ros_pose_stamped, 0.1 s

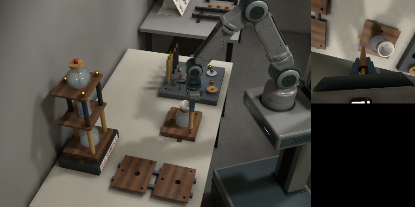R 460 -72 161, 1 0 -100, -17 -98 0, 20. Base. Camera 944 1205 1325, -18 -75 -64, -97 25 -2
pose: {position: {x: 0.4599, y: -0.0719, z: 0.1613}, orientation: {x: -0.996, y: 0.087, z: -0.003, w: 0.002}}
gripper: {position: 0.0203}
base: {forward: 0.0000, left: 0.0000, turn_left: 0.000}

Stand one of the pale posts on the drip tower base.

pose: {position: {x: 0.4599, y: -0.0719, z: 0.1556}, orientation: {x: -0.996, y: 0.087, z: -0.002, w: 0.002}}
gripper: {position: 0.0105}
base: {forward: -0.0001, left: 0.0000, turn_left: 0.000}
